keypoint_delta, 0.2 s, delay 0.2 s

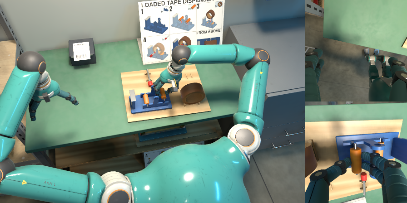R 90 952 669, -21 98 -4, -96 -21 -18, 16, tips 0 -17 145, 12 16 147, -12 17 146. L -307 809 488, 0 100 0, 92 0 38, 126, tips 0 75 145, 12 -74 147, -12 -74 147. Base. Camera 1038, 4 84 54, 100 -4 0

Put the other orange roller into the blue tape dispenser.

R500530500486496498514502503t500515494i500486495m500487495 L500500500 B500500500
